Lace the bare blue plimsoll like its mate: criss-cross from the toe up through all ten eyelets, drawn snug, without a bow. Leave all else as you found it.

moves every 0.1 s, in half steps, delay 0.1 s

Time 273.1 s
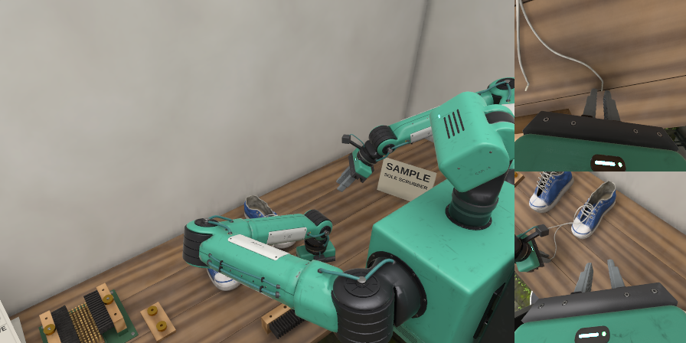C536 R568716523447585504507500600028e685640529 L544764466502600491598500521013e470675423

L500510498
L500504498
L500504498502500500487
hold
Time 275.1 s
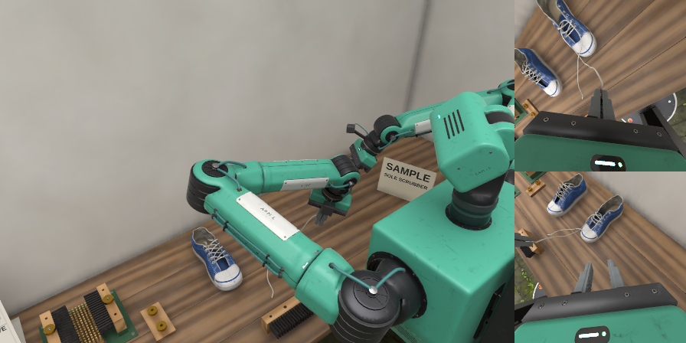C536 R568705523440580495494502600028e690640526 L546712480477596517593527475002e477639430

R500418492494472520504 L504418538512530516500
R498424490495472517500 L506424538512528516500
R493428485495472517503e504504499 L507428542512528516500
R488434482494472520500e495504503 L507434545512530516500
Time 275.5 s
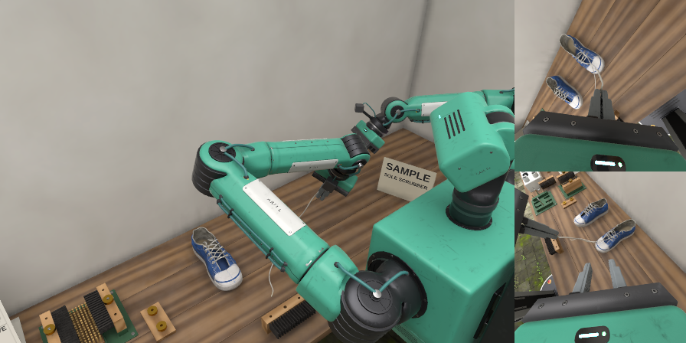C536 R568688522432570478473504596036e697643524 L547695489471591531581540458002e481627430

R483438479494472520504 L508434547513530516500
R479446476496472519500 L508438549513530516500
R474450473496472519504 L508440547512528516500
R476458472495474517500 L509446541511526514500
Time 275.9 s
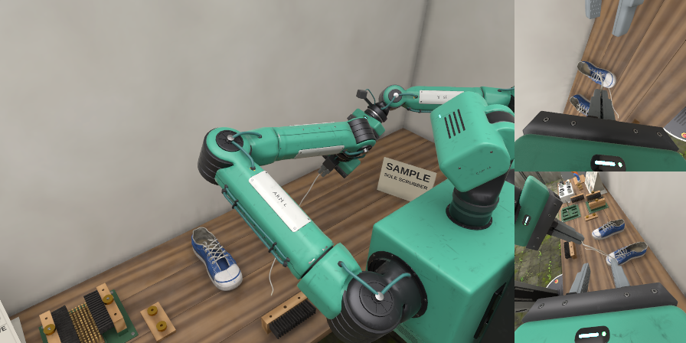C536 R564675518429559461453502588044e696644525 L549681500469583546564554445002e485619430

R479466476495478515500 L507458533508520511500
R488478484498488509500 L504476518505510505500
R496490493498496502500 L500492502502504502500
hold
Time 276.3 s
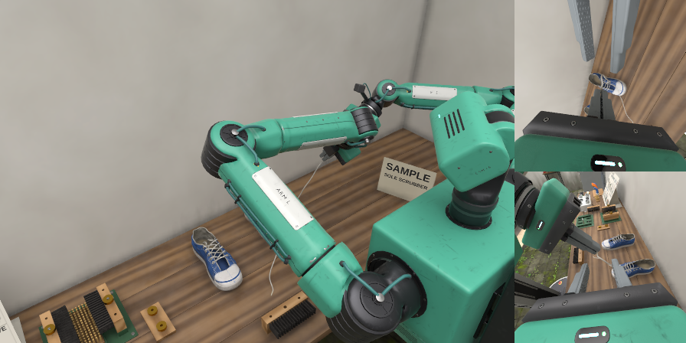C536 R561669515430551450442500581043e691646527 L550674507470579553554560441002e488615430

R499500496500500500500
hold
hold
hold
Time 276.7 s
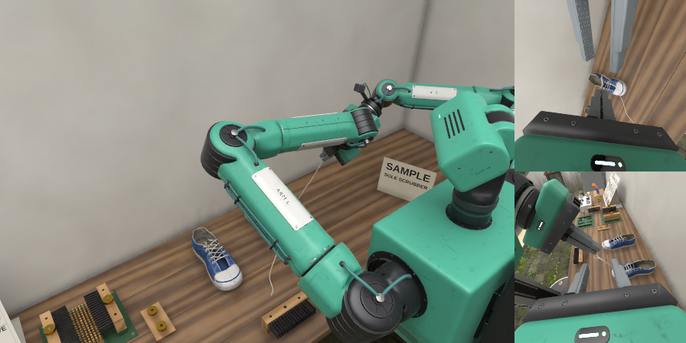C536 R560669515430551450442500581043e691646527 L550674506470579554553561441002e488616430

R492504489500500500497
R486508481
R481512477502500500496
R479514478502500500493
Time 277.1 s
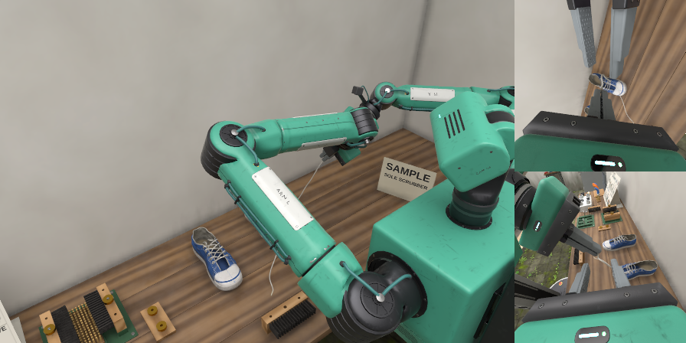C536 R558671512430551450442500581036e689646528 L550674506470579554553561441002e488616430

R481512477e481492506
R484510481e483494506 Le504496499
R491504488
hold
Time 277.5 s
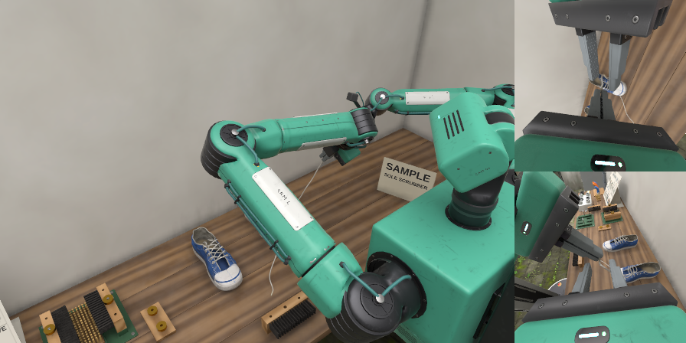C536 R555674509431552450441500581033e686645529 L550674506470579554553561441002e488615429

hold
R499498496500500500466
hold
hold
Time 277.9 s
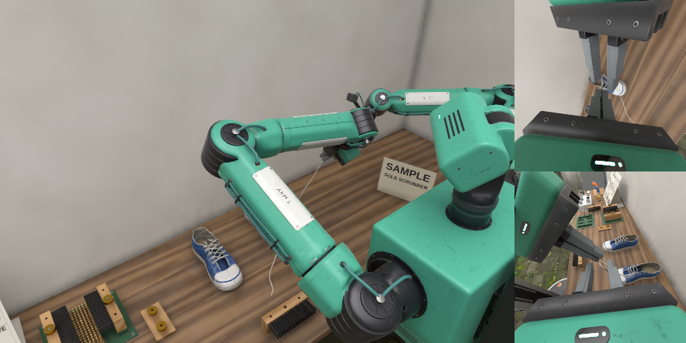C536 R555674509430552450442500581015e686645529 L550674506470579554553561441002e488615429

hold
hold
hold
hold
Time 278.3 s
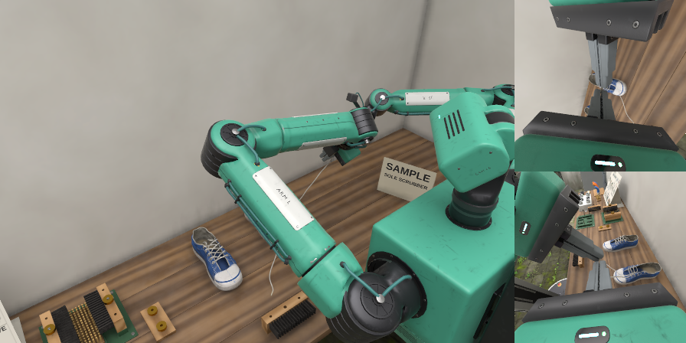C536 R555674509430552450442500581001e686645529 L550674506470579554553561441002e488615429

L497498495500500500513
L492498493500500500520
L485496487
L482496483
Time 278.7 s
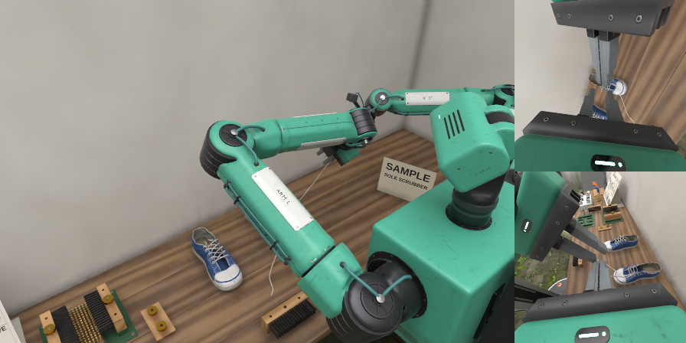C536 R555674509430551450442500581001e686645529 L549674506470579553553560441022e487615429

L487496488
hold
hold
hold
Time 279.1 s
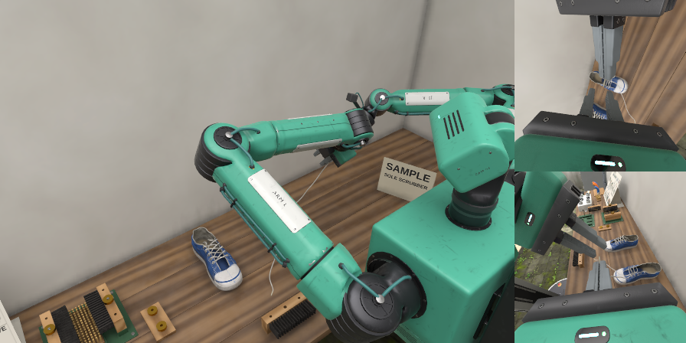C536 R555674508430552450442500581001e686645529 L547674504470579554553560441022e485615427

hold
hold
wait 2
R502522510504500499500 L482514500499502494500
R503548522508502498500 L460532504498504490500
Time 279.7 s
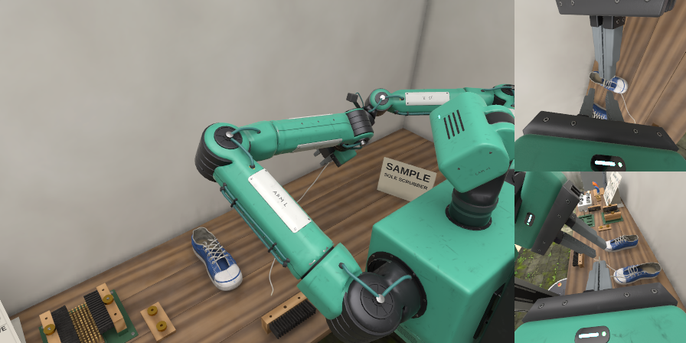C536 R555674509430552450441500581001e686645529 L547674504470579553553560440022e485615427

R503574536511502496500 L437552509495506485500
R505588544513502495500 L423560512494506481500
R508596547516502497500e495522503 L417566511494506479500
R510598547516502497500 L418566511494508479500e443568453
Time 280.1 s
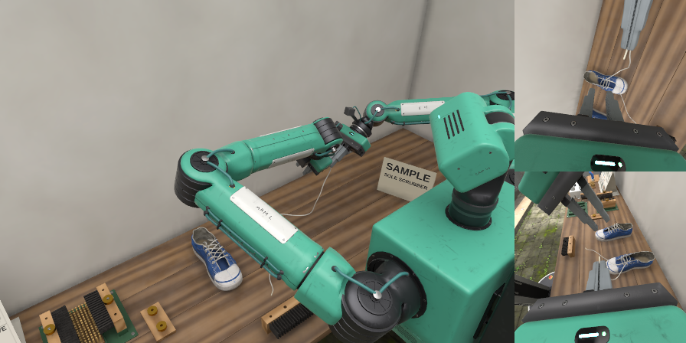C536 R556692518431557456443494582001e686650530 L532686507483584551558551436022e474626420

R505596546517502494500 L421564512494508479500e452564457
R497600546519504494500 L419564513494508479500e458564458
R480600541519504494500 L421570512493508477500e465568460
R462594534519504494500 L424570516493508477497e476568474
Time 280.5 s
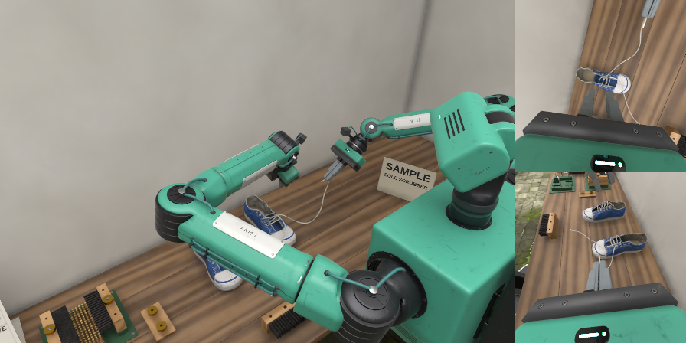C536 R556714528433565465444486581001e683654531 L515701511500589546561537430022e462640410

R441580520521504494500 L435576524492508479500e488568492
R424568508521504494500 L451582531491510477494e500570512
R410554500520502496500e389504517 L475588538489510478500
R405546495520502496500e382502510 L491592543488508480495
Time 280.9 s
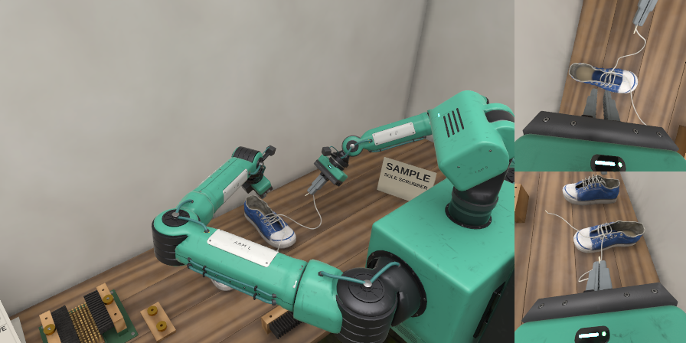C536 R542731533435572476444476580001e667656535 L502719517519590539561521423013e459655408

R413544494518504496500 L505594546486508482500
R423536496516504497500 L514584546488508482495
R440532496514502497500 L516570538489506486500
R456524497510502498500 L512548526492504491500
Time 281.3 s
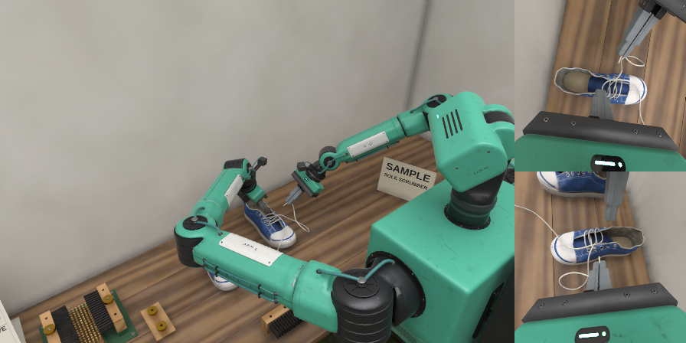C536 R524742532437577486445468577001e643655537 L504739527534590527558503418000e467670420

R479512496506502499500 L507522513
L502504502
R502496498 L502498498502500500500
hold
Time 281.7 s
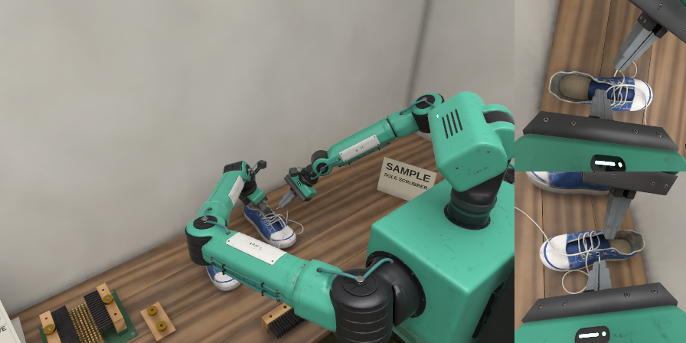C536 R520744532438578490445466576001e635654536 L505744530536590525557500418000e472676425

hold
hold
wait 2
L502496498
R504498497 L502496498
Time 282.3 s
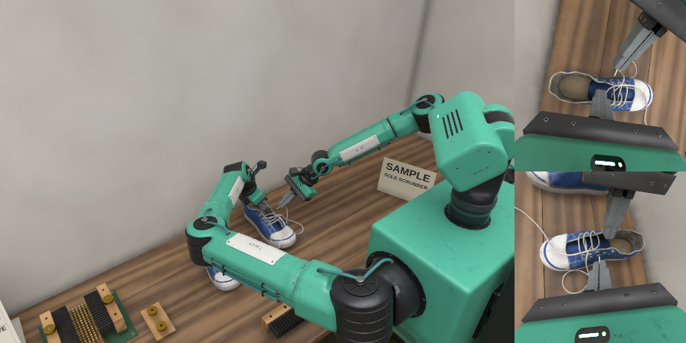C536 R520744532438578490445466576001e635654536 L505744530537590525557500418000e472676425

hold
hold
hold
R496504493503502495500
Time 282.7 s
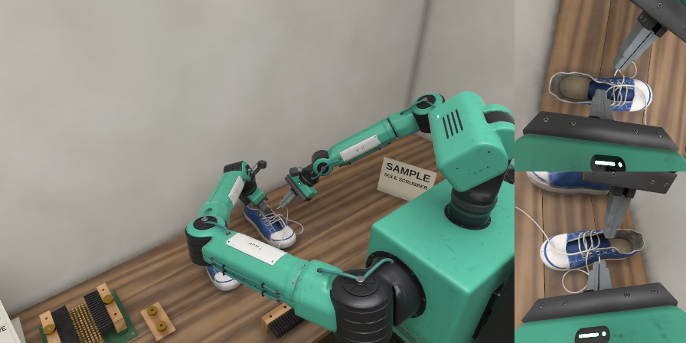C536 R520744532438578490445466576001e635654536 L505744530537590525557500418000e472676425

R494510491506502491500
R492508491507502492500
R494504493
R495502495
